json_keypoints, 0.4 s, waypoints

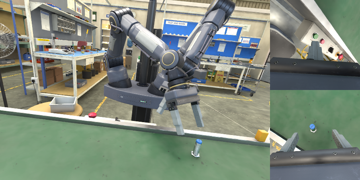R 500 283 865, 36 42 -83, 76 -65 0, 90. L 363 176 832, 41 -34 -85, 66 -54 53, 0. Camera 908 201 1089, -92 -25 -31, -29 95 10
{"right": {"points": [456.8, 233.0, 965.4, 458.1, 319.1, 865.3, 541.9, 247.8, 865.5]}, "left": {"points": [314.2, 216.6, 933.7, 369.9, 171.0, 837.3, 356.8, 181.7, 826.7]}}

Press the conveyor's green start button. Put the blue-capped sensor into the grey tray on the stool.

{"right": {"points": [461.0, 238.2, 950.6, 462.2, 324.3, 850.6, 546.0, 253.0, 850.8]}, "left": {"points": [337.8, 192.9, 910.4, 393.1, 146.7, 813.9, 380.0, 157.6, 803.3]}}
